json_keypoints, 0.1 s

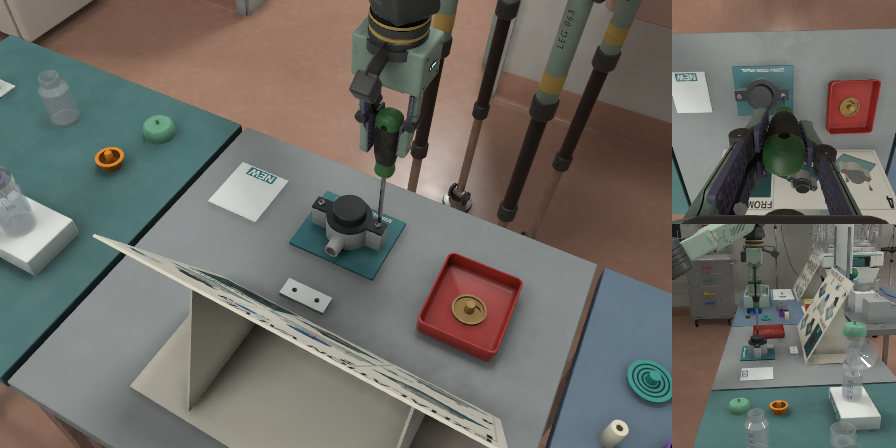R 655 201 223, -2 0 -100, -30 95 0, 31. Camera 1087 562 734, -44 -46 -77, -74 68 2
{"arm": {"points": [657.9, 201.3, 343.2, 663.0, 176.8, 223.1, 647.6, 225.2, 223.3]}}

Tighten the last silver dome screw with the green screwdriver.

{"arm": {"points": [656.5, 202.2, 343.2, 669.4, 186.5, 223.1, 639.3, 214.9, 223.3]}}
